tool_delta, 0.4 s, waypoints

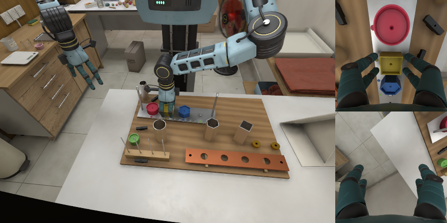R -344 415 543, 0 100 0, 78 0 -63, 112, tips 19 -66 131, 19 66 131, -19 66 131, -19 -66 131. L -21 563 494, 1 100 0, 15 0 99, 55, tips 18 36 130, 19 -35 131, -19 -36 131, -19 35 131. Base. Camera 608, -3 76 65, 100 4 0

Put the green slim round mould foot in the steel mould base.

R496528513500500500478t500514500i500488500m500488500r500512500 L499500436500500499501t500500500i500499500m500499500r500501500 B500500500
